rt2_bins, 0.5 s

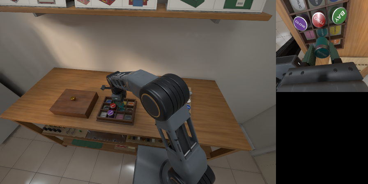R 408 345 1019, 0 -1 -100, 100 0 0, 40. Base. Camera 18 177 1569, 66 8 -75, 13 -99 0

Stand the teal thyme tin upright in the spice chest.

0 128 131 120 129 128 128 171 128 128 128
